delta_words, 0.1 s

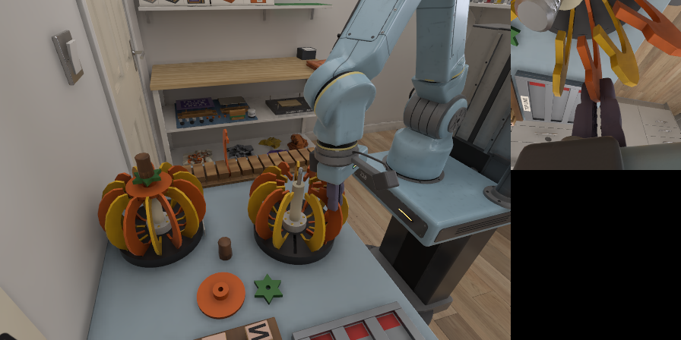R 145 323 375, 11 99 -11, 69 0 72, 4. Camera 1311, 0 56 83, 100 -1 0

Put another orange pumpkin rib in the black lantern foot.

R down 5 close 4
